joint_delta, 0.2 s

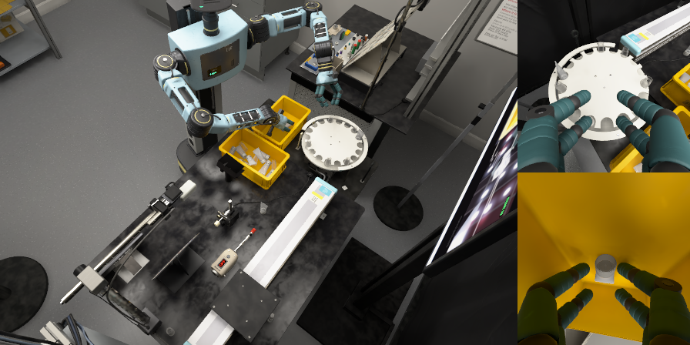R joints 77 8 -102 88 89 -37 -121, 393 184 809, -4 64 -77, -96 -25 -15, 32, tips 19 -24 131, 19 24 131, -19 22 131, -19 -22 131. L joints 111 82 -100 122 80 -55 114, 533 281 1026, 67 -24 -70, -34 -94 0, 30, tips 19 23 131, 19 -23 131, -19 -23 131, -19 24 131. Torso joints 634. Base. Camera 1145 -636 2110, -39 35 -85, 60 80 5

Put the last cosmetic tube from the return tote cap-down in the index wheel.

R502501501503500498502499t500500500i500500500m500501500r500498500 L500500500500500500500499t500500500i500500500m500501500r500500500
